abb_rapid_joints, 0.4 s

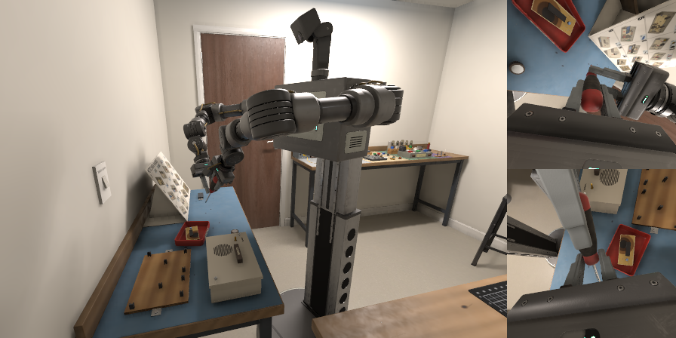R joints 81 58 -101 118 -47 8 -126, 422 -224 176, -4 57 -82, 100 7 0, 26. L joints 88 -1 -107 101 -32 -15 9, 419 -187 214, 5 -66 -75, 5 -75 66, 29. Torso joints 887. Base. Camera 762 637 518, -52 -81 -27, -84 54 0
T_ROB_R: MoveAbsJ [81.2,57.7,-101.4,117.9,-47.5,7.7,-126.3], vmax, fine, tool0;
T_ROB_R: g_MoveTo 26.3;
T_ROB_L: MoveAbsJ [88.0,-1.3,-107.3,101.2,-32.3,-14.6,8.7], vmax, fine, tool0;
T_ROB_L: g_MoveTo 28.8;
Set_torso [886.6];
Set_base [0.0,0.0,0.0];

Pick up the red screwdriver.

T_ROB_R: MoveAbsJ [81.2,57.7,-101.3,117.8,-47.5,7.7,-126.4], vmax, fine, tool0;
T_ROB_R: g_MoveTo 44.3;
T_ROB_L: MoveAbsJ [88.0,-1.2,-107.3,101.1,-32.4,-14.2,8.7], vmax, fine, tool0;
T_ROB_L: g_MoveTo 1.1;
